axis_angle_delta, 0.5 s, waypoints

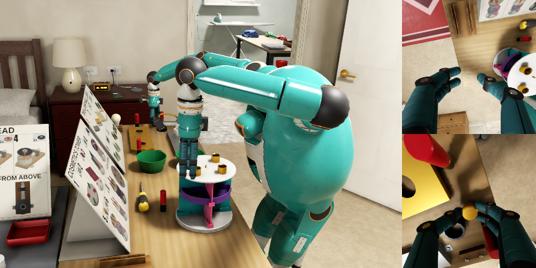R 411 -698 828, 1 0 -100, -35 -94 0, 20, tips 0 -19 145, 12 18 146, -12 18 147. L 452 388 1100, 0 -1 -100, -23 -97 1, 29, tips 0 24 146, 12 -23 147, -12 -23 147. Base. Camera 627 1212 1524, -22 -90 -37, -97 23 3

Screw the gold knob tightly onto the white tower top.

right position: -0.2 1.5 6.4; rotation: -0.11 0.15 0.98 0.4; gripper: 0.6; thumb: 0.0 2.3 -1.0; index: 0.0 -1.7 -0.7; middle: 0.0 -2.0 -0.8
left position: 0.0 0.1 0.1; thumb: 0.0 0.1 0.0; index: 0.0 0.0 0.0; middle: 0.0 0.0 0.0
base: 0.0 0.0 0.0
